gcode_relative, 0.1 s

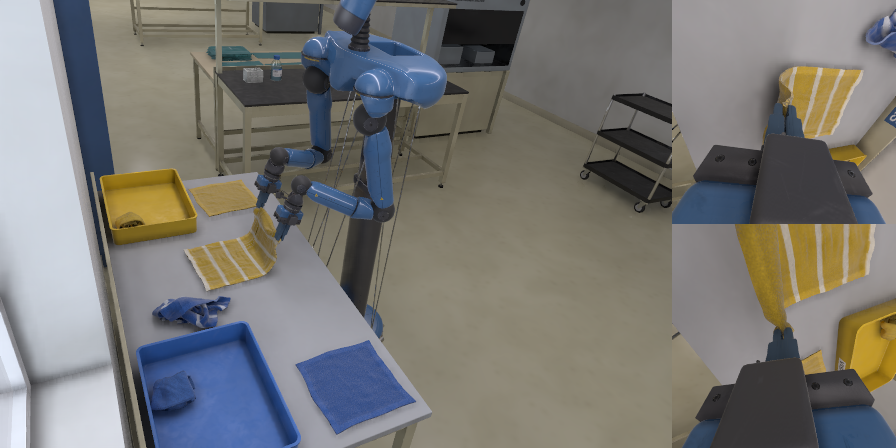R 343 -105 981, 33 0 -94, 94 0 33, 2. L 346 125 972, 33 0 -94, 94 1 33, 6. Base. Camera 951 1563 2045, -43 -73 -54, -89 44 11

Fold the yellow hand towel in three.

T1 G91 G1 X-10.4 Y0.2 Z-7.8 A-0.1 B1.6 C0.0 S0.0
T2 G91 G1 X-10.0 Y-0.2 Z-7.5 A0.0 B1.6 C0.0 S4.3
